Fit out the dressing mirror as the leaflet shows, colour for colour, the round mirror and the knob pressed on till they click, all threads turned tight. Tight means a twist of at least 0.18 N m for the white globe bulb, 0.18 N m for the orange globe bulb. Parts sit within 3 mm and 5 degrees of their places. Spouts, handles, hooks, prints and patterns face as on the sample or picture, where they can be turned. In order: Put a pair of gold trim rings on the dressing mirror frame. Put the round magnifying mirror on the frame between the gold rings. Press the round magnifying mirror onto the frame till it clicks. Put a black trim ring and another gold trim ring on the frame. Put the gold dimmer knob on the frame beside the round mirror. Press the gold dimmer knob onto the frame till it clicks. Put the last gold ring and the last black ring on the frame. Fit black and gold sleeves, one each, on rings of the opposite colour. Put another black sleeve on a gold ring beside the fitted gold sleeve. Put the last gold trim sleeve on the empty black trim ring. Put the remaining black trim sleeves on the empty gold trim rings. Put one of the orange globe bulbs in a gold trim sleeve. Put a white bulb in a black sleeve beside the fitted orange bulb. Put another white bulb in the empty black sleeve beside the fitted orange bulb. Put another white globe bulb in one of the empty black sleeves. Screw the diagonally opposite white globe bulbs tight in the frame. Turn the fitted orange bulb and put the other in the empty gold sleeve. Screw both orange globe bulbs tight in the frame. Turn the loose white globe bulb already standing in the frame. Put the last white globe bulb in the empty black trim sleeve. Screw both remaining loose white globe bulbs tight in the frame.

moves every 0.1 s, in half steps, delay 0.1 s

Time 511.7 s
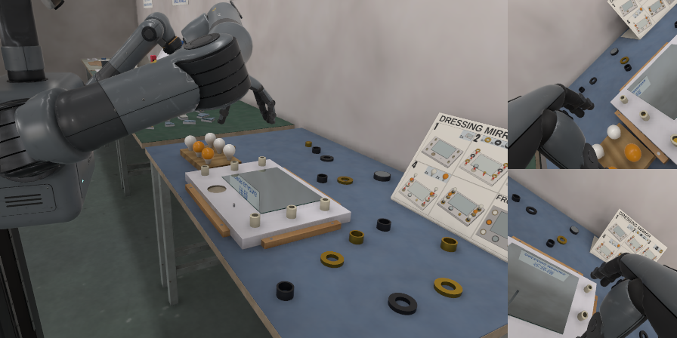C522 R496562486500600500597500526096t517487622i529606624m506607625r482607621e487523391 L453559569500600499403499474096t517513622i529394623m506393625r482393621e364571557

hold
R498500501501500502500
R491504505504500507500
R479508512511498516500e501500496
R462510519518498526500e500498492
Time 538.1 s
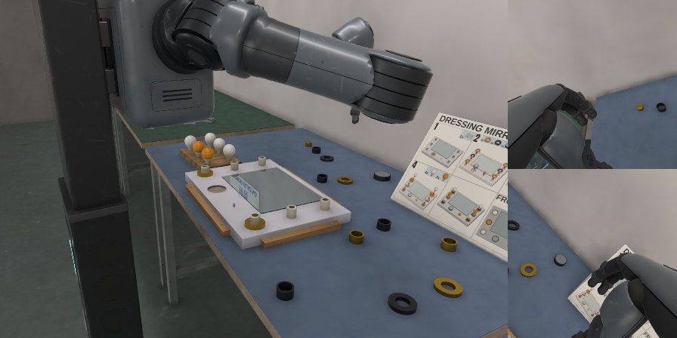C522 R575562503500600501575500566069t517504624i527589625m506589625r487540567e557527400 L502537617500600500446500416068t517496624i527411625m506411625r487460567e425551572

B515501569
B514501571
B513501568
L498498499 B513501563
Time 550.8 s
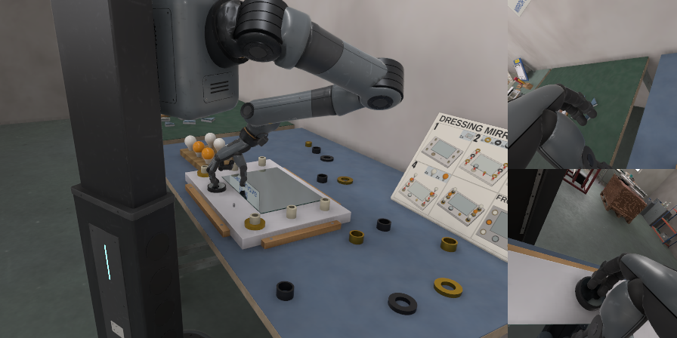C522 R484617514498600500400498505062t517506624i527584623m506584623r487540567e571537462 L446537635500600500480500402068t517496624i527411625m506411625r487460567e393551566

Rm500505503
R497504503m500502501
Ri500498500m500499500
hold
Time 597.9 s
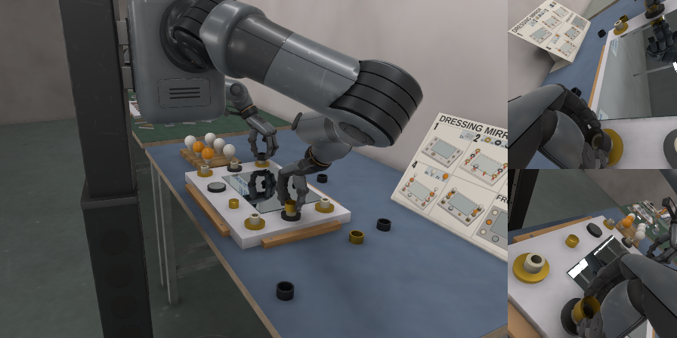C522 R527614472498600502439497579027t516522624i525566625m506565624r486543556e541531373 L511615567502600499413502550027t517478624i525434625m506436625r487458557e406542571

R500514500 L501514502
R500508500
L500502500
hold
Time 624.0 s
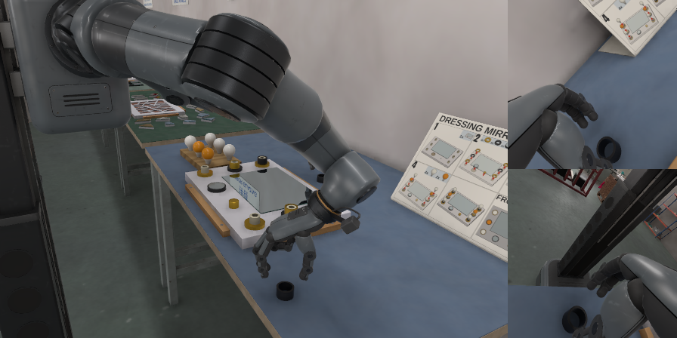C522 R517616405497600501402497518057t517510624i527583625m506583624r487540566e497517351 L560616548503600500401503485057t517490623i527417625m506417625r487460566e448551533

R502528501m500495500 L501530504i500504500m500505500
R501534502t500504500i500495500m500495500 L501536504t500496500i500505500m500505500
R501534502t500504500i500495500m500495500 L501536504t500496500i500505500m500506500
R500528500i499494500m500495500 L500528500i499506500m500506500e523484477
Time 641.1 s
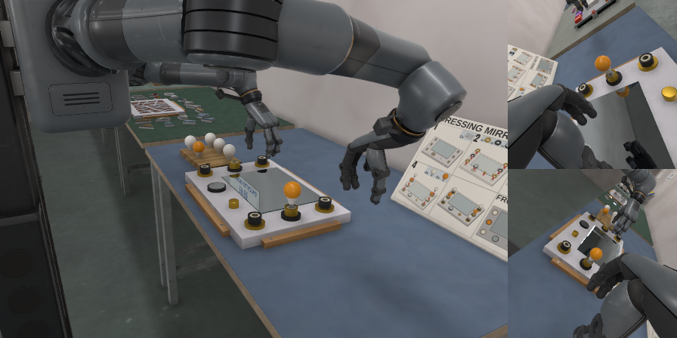C522 R553578416499600500458500591051t516513624i527581625m506580625r487540567e496505351 L505594525496600503429495570067t517495624i527412624m506411624r487460566e404540567

L462510594
L462510592
L462508594
L462508594
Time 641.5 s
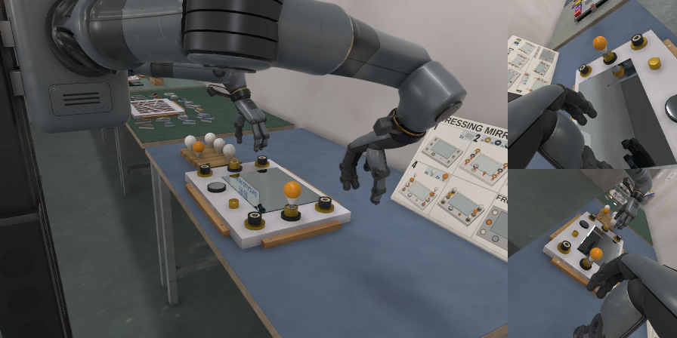C522 R554578416499600500458500591051t516513624i527581625m506580625r487540567e496505351 L497596546496600504429494570067t517495624i527412624m506411624r487460566e394534570

L462508592502500501500
L460510594
L462510592
L463512588
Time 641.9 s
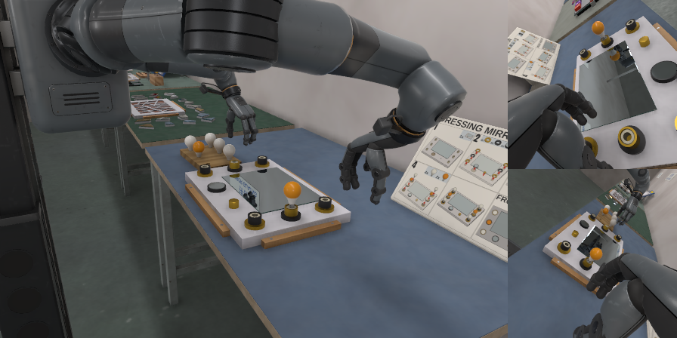C522 R553578416499600500458500591051t516513624i527581625m506580625r487540567e496505351 L488598567495600504429494570067t517495624i527412624m506411624r487460566e389531571

L467514580
L474518562
L484518540
L493512521502500501500
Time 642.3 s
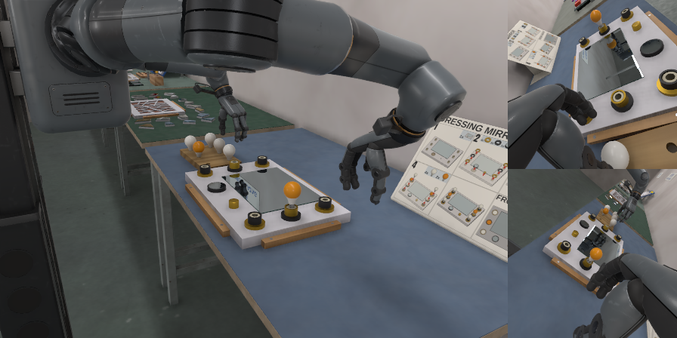C522 R553578416500600500458500591051t516513624i527581625m506580625r487540567e496505351 L482601582496600504429494570067t517495624i527412624m506411624r487460566e388532570

hold
hold
hold
L499518496t500498500i500504500m500503500
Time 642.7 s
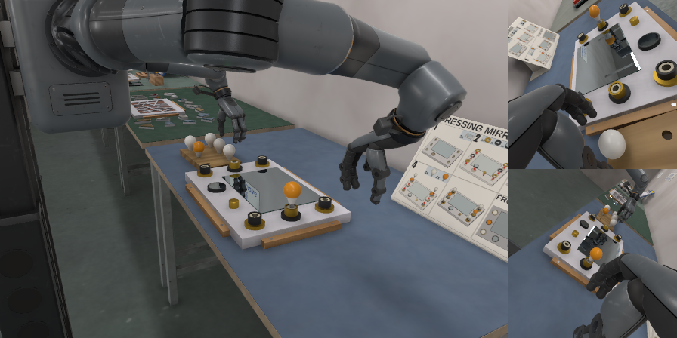C522 R554578416499600500458500591051t516513624i527581625m506580625r487540567e496505351 L481602584495600505429493570067t517495624i527412624m506411624r487460566e388532571

L500536492t500496500i499506500m500505500
L500546492i499506500m500505500e507514496
L501544496t500496500i499505500m500505500
R500500500 L499532498t500496500i500505500m500505500
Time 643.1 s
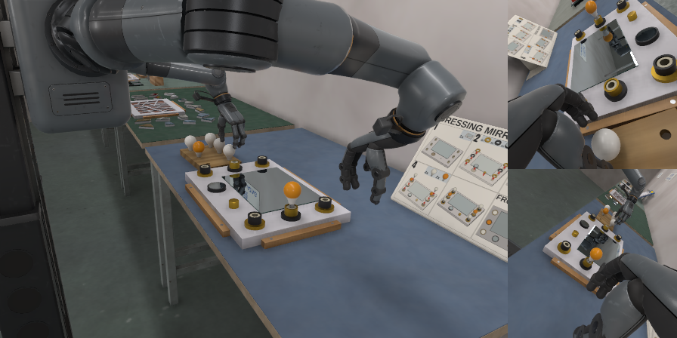C522 R553578416500600500458500591051t516513624i527581625m506580625r487540567e496505351 L481610583495600505429493570058t517492624i527418624m506416624r487460566e390535570

L499524498t500496500i500505500m500505500
Lt500496500i500505500m500505500
L500502500t500496500i500505500m500505500
Lt500496500i500505500m500505500
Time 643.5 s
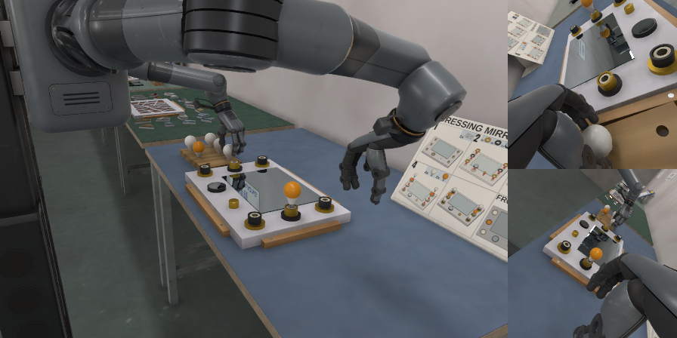C522 R553578416499600500458500591051t516513624i527581625m506580625r487540567e496505351 L481614582495600505429493570047t517487624i526424624m506422624r487460566e390537569

Lt500496500i500504500m500505500
Lt500496500i500504500m500505500
Lt500501500i500499500m500504500
Lt500499500i500500501m500499500
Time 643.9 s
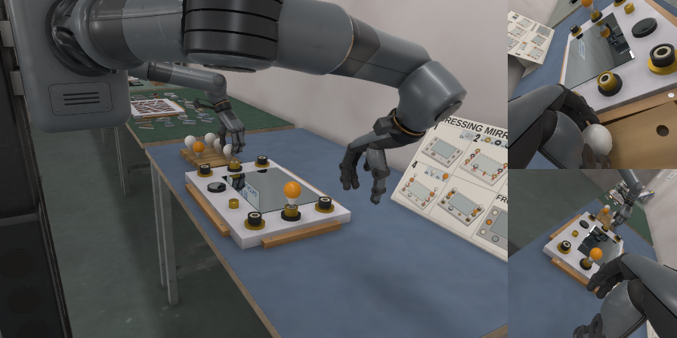C522 R554578416499600500458500591051t516513624i527581625m506580625r487540567e496505351 L481614582495600505429493570040t517484624i526428625m506428624r487460566e390537569

L500496500t500491498i500503499m500502499r500500499
L500484500t501483497i499508498m500506498r500500497
L502470499t501485498
L507454490i499508499m500508498r500500497
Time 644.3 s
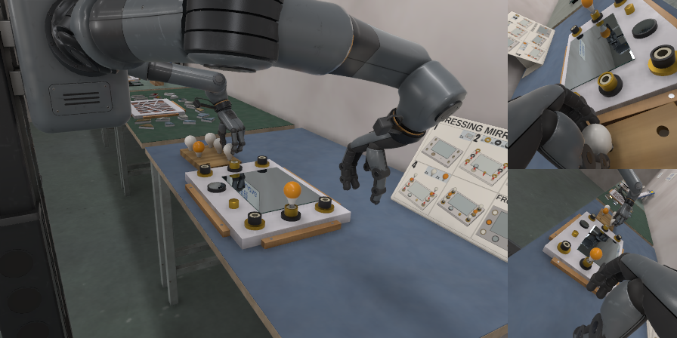C522 R554578416499600500458500591051t516513624i527581625m506580625r487540567e496505351 L482612582495600505429493570037t516482623i526428624m506428624r487460564e390535569

L518446474t501486498r500500497
L538458450t502485498i499508499r500500497
L554474426i499508498r500500497
L561486416t502484497r500500497
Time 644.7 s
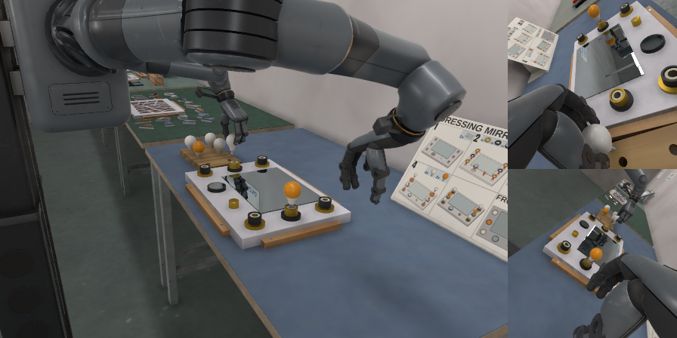C522 R553578416500600500458500591051t516513624i527581625m506580625r487540567e496505351 L487602574495600505429493570037t517482624i526428625m506429624r487460561e392534570

L562488418i499509498m500508498
L562490418498500499500t501483497r500499498e546514495
L560490418
L560490418r500499499
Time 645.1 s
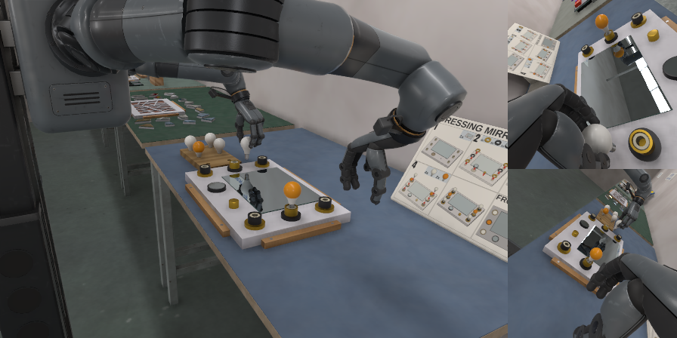C522 R554578416500600500458500591051t516513624i527581625m506580625r487540567e496505351 L501600556495600505429493570037t517482624i526428625m506429624r487459558e402537569

L561490416t502482496m500509497r500499499
L562490418i499510498r500498499
L562492418
L561492416t502481496
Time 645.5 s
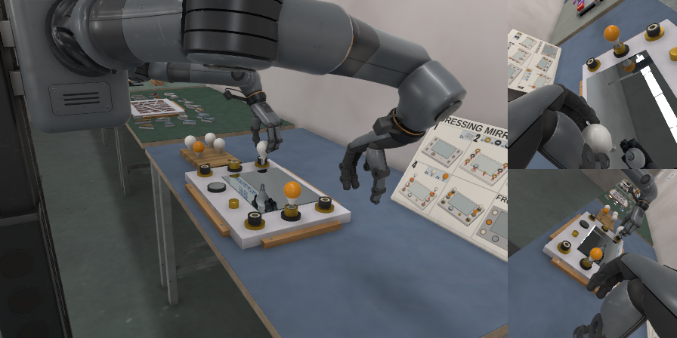C522 R554578416500600500458500591051t516513624i527581625m506580625r487540567e496505351 L514598538495600505429493570037t516482623i526428625m506429624r486457556e415542564

L560490418t502480496m500510497
L560490418
L560490418
L562490418
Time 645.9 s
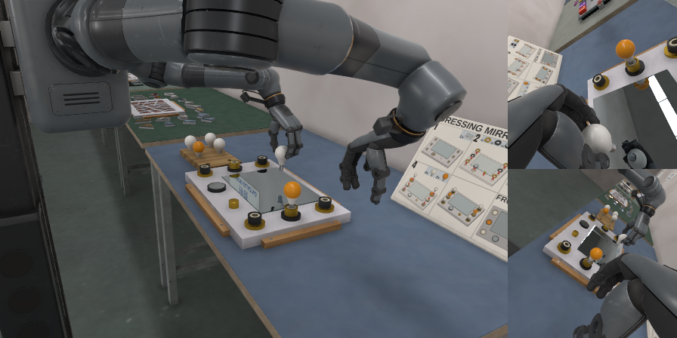C522 R554578416500600500458500591051t516513624i527581625m506580625r487540567e496505351 L528596520494600505429492570036t516482623i526428625m506429624r486457556e430544556

L562490418
L560492418
L559492421e564488446
L557492421
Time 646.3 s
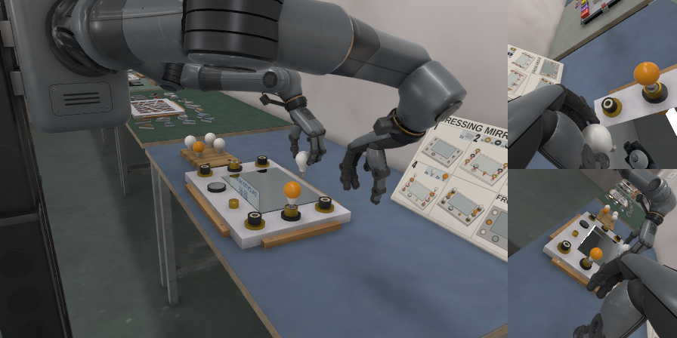C522 R554578416500600500458500591051t516513624i527581625m506580625r487540567e496505351 L541594502494600505429492570036t516482623i526428625m506429624r486457556e445543544

L554496426
L542504442
L529508463
L514506484
